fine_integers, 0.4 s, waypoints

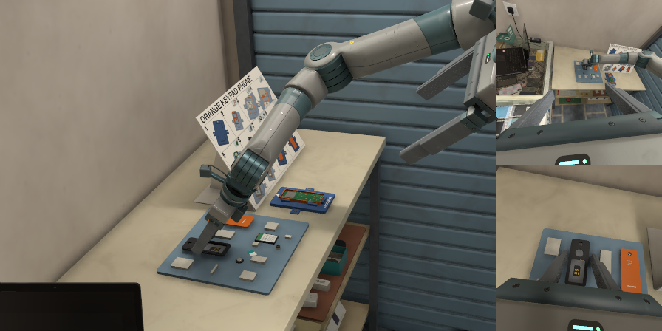R 768 -426 884, 42 -35 -84, -64 -77 0, 59. L 515 111 1360, 38 -65 -66, -61 -71 35, 128. Base. Camera 996 878 1757, -24 -86 -46, -95 30 -8
76818,-42571,88429,26673,-9682,7869,5858,51480,11076,136019,23469,-6762,7958,12800,0,0,0

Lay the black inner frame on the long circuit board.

76857,-42535,88391,26616,-9791,7835,4318,51471,11079,136018,23469,-6766,7966,12800,3,4,4
